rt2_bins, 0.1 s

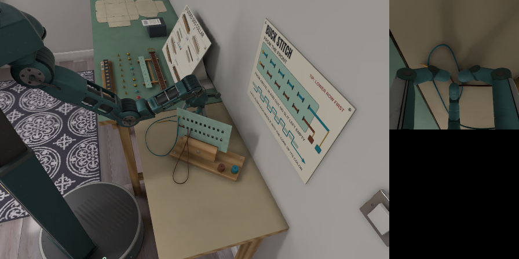R 539 -276 19, 0 -1 -100, -98 -21 0, 17, tips 0 -17 137, 14 8 136, -15 8 136. Base. Camera -194 -753 889, 56 37 -74, 59 -81 4

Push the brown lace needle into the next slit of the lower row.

0 130 130 129 128 129 152 226 128 128 128 128 128 128 128 128 128 128 128 128
